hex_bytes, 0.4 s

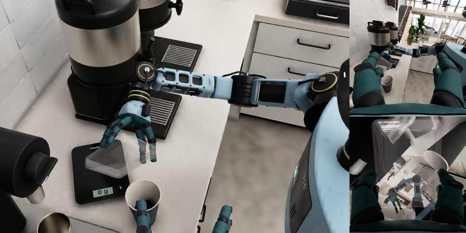R -112 761 553, -14 32 -94, 70 70 14, 112, tips 19 -67 129, 19 68 130, -19 73 127, -19 -72 127. L 20 528 257, 14 7 99, 98 -12 -13, 112, tips 19 66 131, 19 -66 131, -19 -66 131, -19 66 131. Camera 1009, 1 75 66, 100 -1 0

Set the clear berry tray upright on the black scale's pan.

99889E83C5249DC691128800800800800800800800800800800800800800800800800800800000800800800800800800800800800800800800
